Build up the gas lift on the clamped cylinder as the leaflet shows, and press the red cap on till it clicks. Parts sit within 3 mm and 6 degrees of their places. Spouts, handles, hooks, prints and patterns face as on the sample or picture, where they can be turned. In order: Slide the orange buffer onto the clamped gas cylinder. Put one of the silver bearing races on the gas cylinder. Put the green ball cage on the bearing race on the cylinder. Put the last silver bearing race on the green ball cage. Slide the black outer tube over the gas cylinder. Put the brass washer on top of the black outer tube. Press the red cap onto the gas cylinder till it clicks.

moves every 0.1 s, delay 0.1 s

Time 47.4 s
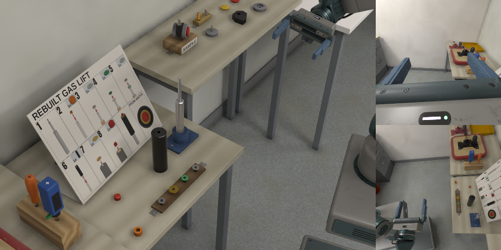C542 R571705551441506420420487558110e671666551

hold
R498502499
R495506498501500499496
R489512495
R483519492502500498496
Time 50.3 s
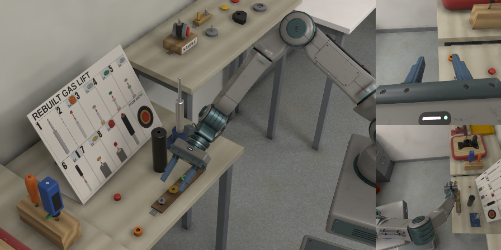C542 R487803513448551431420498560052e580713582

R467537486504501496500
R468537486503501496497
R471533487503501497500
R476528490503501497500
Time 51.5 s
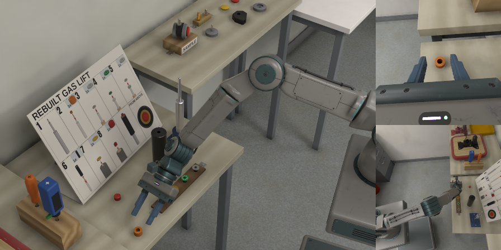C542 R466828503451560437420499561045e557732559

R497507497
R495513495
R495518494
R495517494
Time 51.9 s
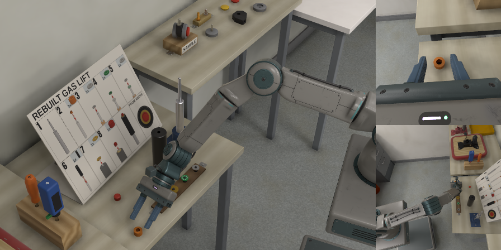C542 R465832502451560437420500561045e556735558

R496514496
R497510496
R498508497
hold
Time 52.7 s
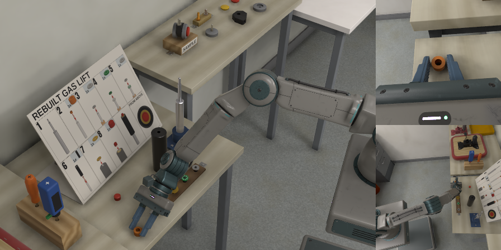C542 R463838500451560437420499561024e554743555

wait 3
R500495500
R501488501
R502480504500501500500
R503474510500502500500
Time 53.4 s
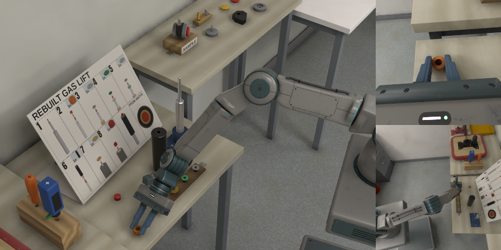C542 R463836500451560437420499561024e554741555

R508472522500504499500
R513471534500506499500
R516470541499508500500
R516470542499508500500
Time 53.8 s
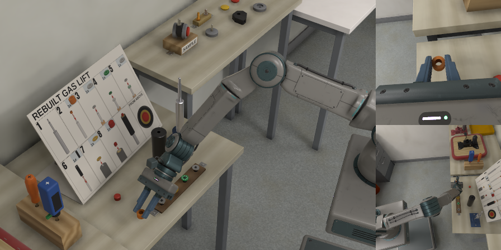C542 R466824509448561440424500565024e559729562

R516470543500508500500
R516470543500508500500
R516470543500508500500
R516470542500508500500
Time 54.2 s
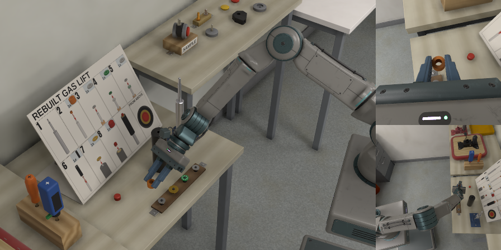C542 R473811528440560447433500575024e571716574

R516470542500508500500
R516470543500508500500
R516470543500508500500
R516470542500508500500
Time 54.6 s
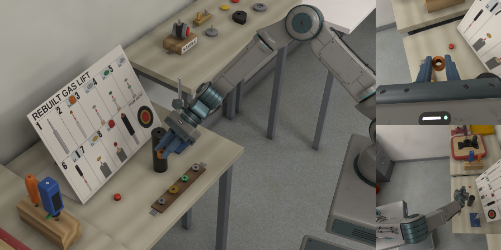C542 R480798546434560455443500582024e584703580

R517470543500508500500e527476501
R516470543500508500500e526477499
R516471543500508500500
R516470542500508500500
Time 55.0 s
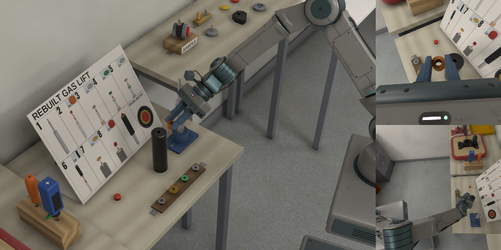C542 R487785565429560463454500589024e596692580

R517470543500508500500
R517470544500508500500
R517472544500508500500
R517476544500508499500
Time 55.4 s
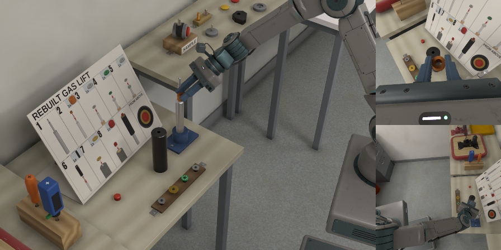C542 R495771584425560472465500594024e605683576

R515484541500508499500
R513491535500507500500
R509496525500505501500
R506499515
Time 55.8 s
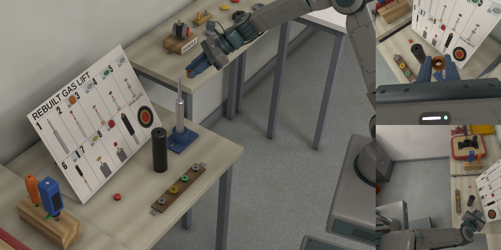C542 R501764602423560480476500597024e610680575

R503500507500501500500
hold
hold
hold
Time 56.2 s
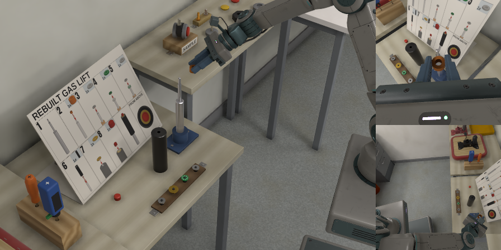C542 R503764606422560482478500598024e611680576

R496501498
R492502497
R486503496
R483504495
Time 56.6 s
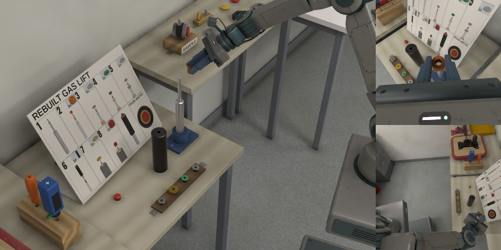C542 R501764605422560482478500598024e610681576

R481505495
R481505495
R486505496
R493505498
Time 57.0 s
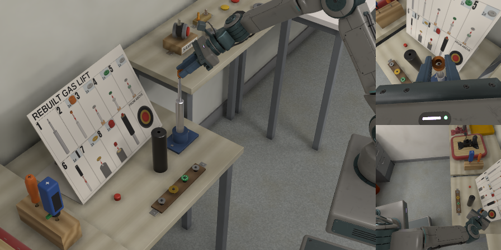C542 R493766603422560482478500598024e605684577

R498507499
R499509500
R500512500
R500513500
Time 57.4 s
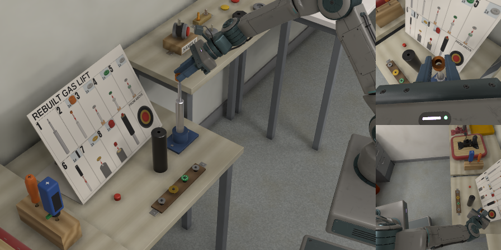C542 R492770603422560482478500598024e603686578

R500513499
R500514500
R501517500
R501524500
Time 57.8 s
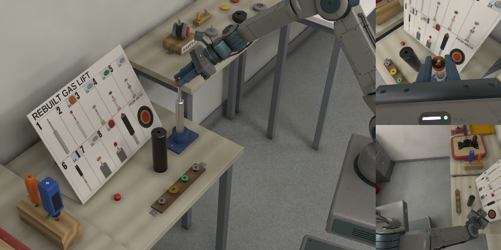C542 R491774602421559482478500598024e603689581

R501534500500500498500
R499537499e496520516
R499523499
R499519499
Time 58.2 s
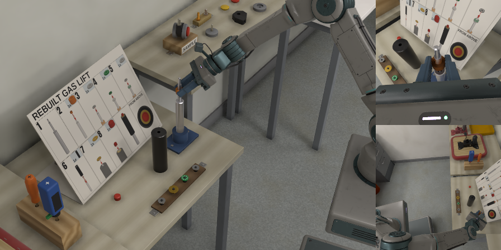C542 R492786603422560483478500598024e602695587

R499516499
R500511499
hold
hold
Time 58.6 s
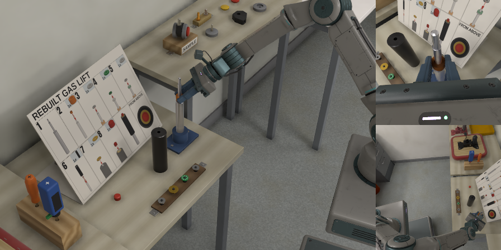C542 R492792603422560483478500598023e602700591

hold
R499500499500500500523
hold
hold
hold
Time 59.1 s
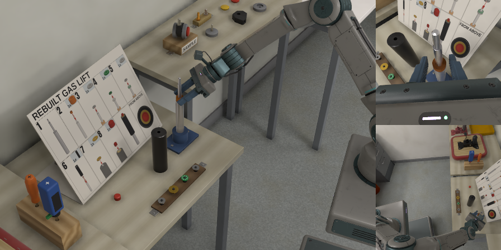C542 R492792602422560483478500598047e602700591

hold
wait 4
R501500501
hold
hold
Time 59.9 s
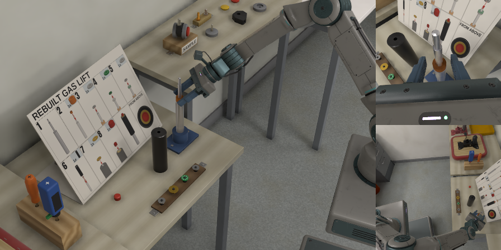C542 R492792602422560483478500598046e602700591

hold
R504498501
R510496501
R517497495500499500500
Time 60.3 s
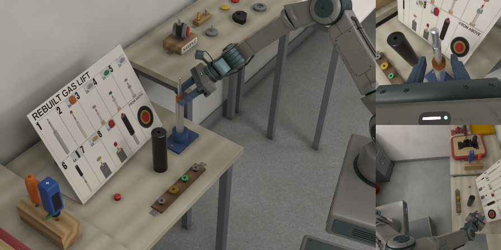C542 R493792603422560483478500598046e602700591

R520500485500498500500
R513508470500497498500
R502516458501495497500
R496523448501494495496
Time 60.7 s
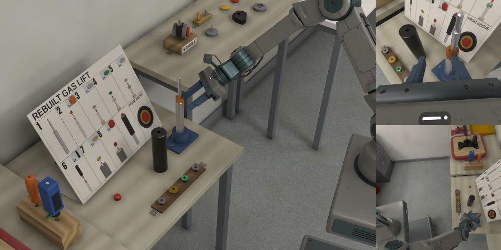C542 R500792596423561482476499597050e608697592

R491530437500493493500
R492523446501495494500
R497521450501495495500
R496523453501496496500e499548530
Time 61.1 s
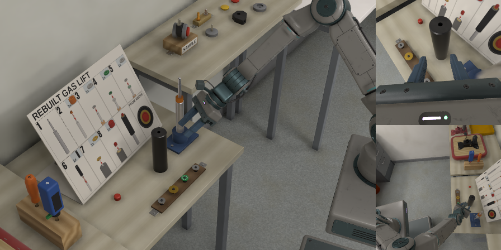C542 R497803571430568476468500595045e603702593

R493522453501496498500e496554528
R490520456500496500500e488551517
R488522454500495501497e481549508
R486524455499495503500e477551502
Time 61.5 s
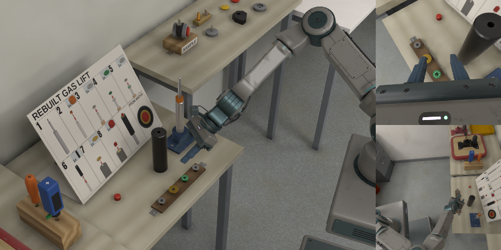C542 R493812551434570473462500592045e600723603

R484524457498495504500e477551498
R484522463498495504500
R485519471498496505500
R489513482498498505500
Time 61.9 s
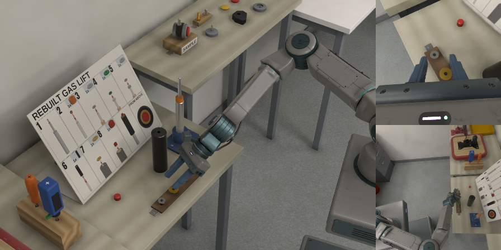C542 R487822534433566466455500589042e590743603

R493507490498499504500
R497503495498499502500
hold
hold
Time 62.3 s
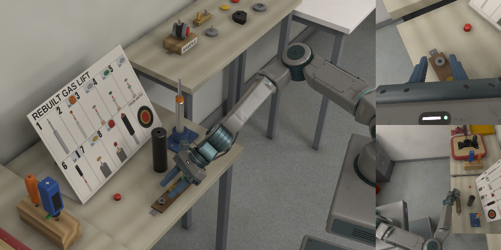C542 R484825530430562463454500589042e589754602

hold
R499503499
R497506499
R494512498
R492516497
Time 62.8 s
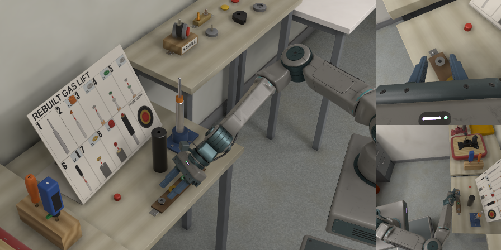C542 R483827530430562463454500589042e588755602

R492516497
R494512497
R496509497
R497507499
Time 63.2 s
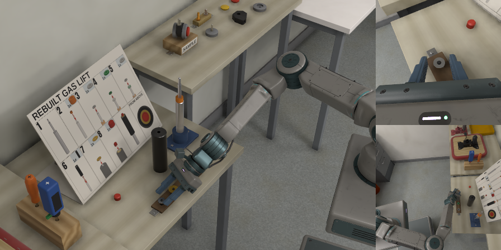C542 R480833528430562463454500589042e585761599

R498504500
hold
hold
R500500500500500500470
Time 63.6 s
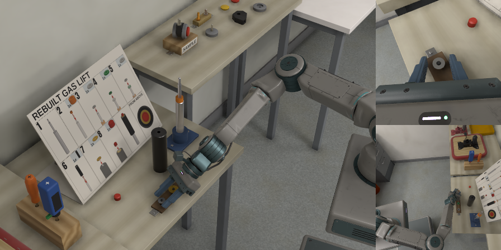C542 R479835528430562463454500589042e584762599

hold
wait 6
R500500499
hold
hold
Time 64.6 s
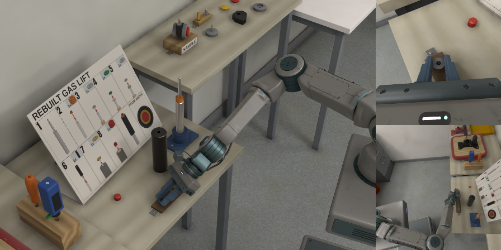C542 R479835528430562463454500589022e584762599

hold
R500495500
R500488500
R501479503500501500500
R502473509500503500500
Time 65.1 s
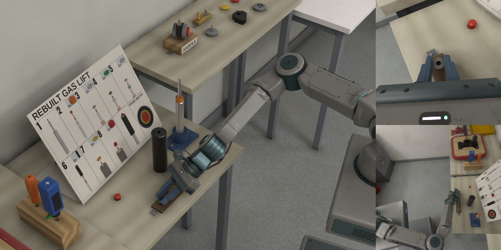C542 R479833528430562463454500589022e584760599

R505468521500508500500
R507465531500512500500
R508463537500514500500e526488517
R509462539500515500500e527487516
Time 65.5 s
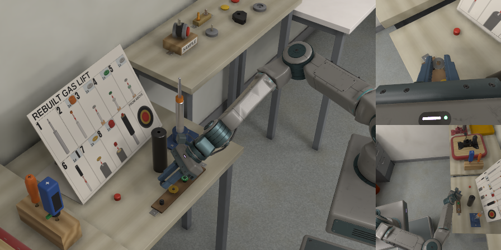C542 R481819536427562471464500593022e590752603

R510462539500516500500e526482514
R510461539501516500500
R509461539501516500500
R509462540500516500500
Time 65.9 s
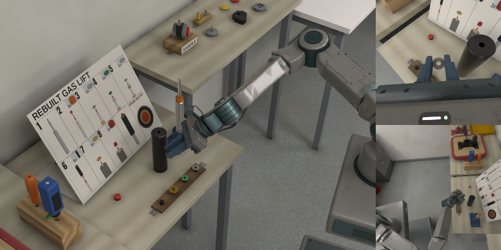C542 R486803553422562489486500599022e601744609

R510462540500516500500
R510462540500515500500e520476503
R510462539500515500500e519478502
R510462540500515500500
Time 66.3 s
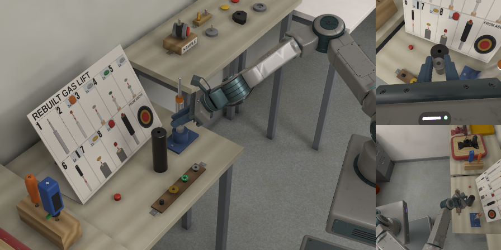C542 R490786571422562508510500600022e610733611

R511464541501515500500
R512468542501515500500
R512477541500514501500e514487499
R510486537500513501500e511495501
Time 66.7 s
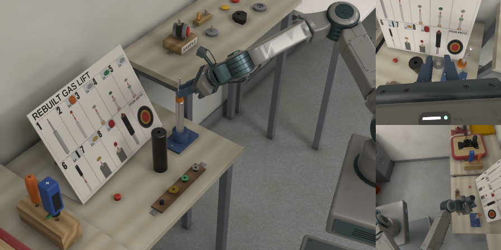C542 R495771589426562525532500595022e618722610

R507495527500509500500
R505499516500506500500
R503500507
hold
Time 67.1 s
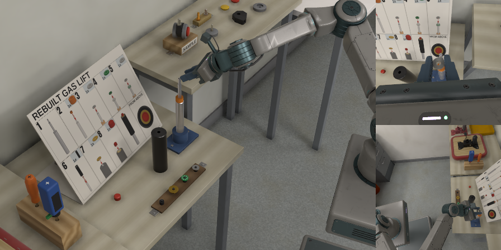C542 R499767601430562535545500589022e622720611

hold
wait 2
R497501502
R493502503
R488503505
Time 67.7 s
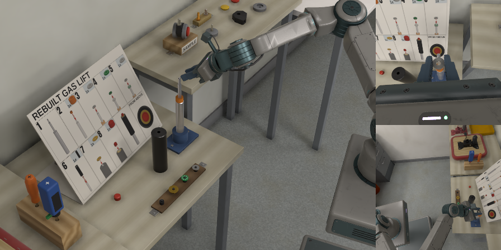C542 R498767601430562536546500589022e622720611

R486503506499500500500
R489504506
R494505503
R498507501
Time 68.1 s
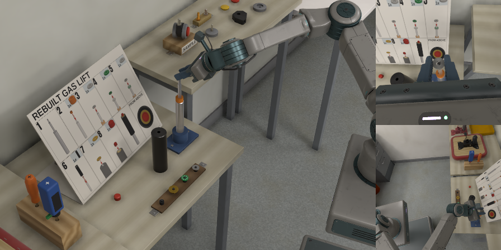C542 R493769604430562535546501589022e618722610

R499508501
R500511500
R499515500e498511503
R500513500e498511503
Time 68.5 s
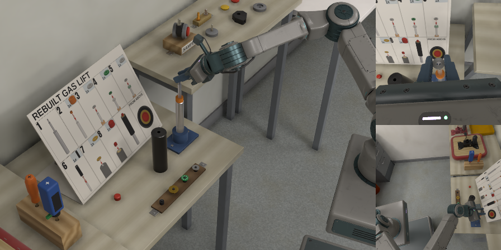C542 R493772604430562535546501589022e617724611

R500510500
R500506500
hold
hold
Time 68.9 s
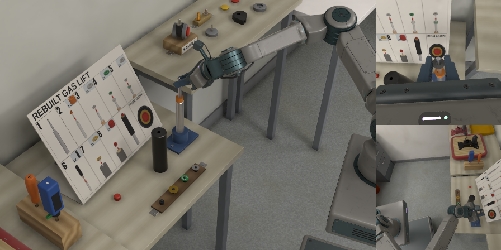C542 R493777604430562536546501589022e617727612

R500501500500500499522
hold
hold
R500500500
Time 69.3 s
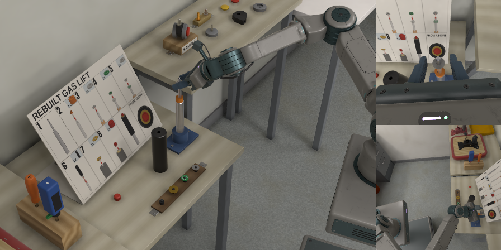C542 R493777604430562535546501589044e616727612

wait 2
R504498498
R509497495
R516498488
R519503481500499500500
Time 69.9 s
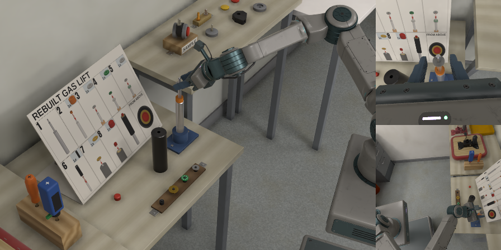C542 R494777603430562535546501589044e618726612

R515516472500497500500e505508504
R508529466500495500500e495518504
R503537464500494499500e486523502
R501537464500494499500e485525502
